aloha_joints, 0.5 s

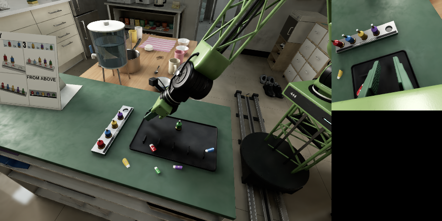R joints -5 44 103 -83 21 -66, 982 -4 56, 50 -32 -80, -53 -85 1, 33. Torso joints 618. Base. Camera 1033 428 497, -19 -70 -69, -97 23 4
[-0.091, 0.772, 1.792, -1.448, 0.373, -1.159, 0.32, 0.618, 0.000, 0.000, 0.000]

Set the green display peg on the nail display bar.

[-0.173, 0.685, 2.000, -1.621, 0.452, -0.823, 0.32, 0.618, 0.000, 0.000, 0.000]
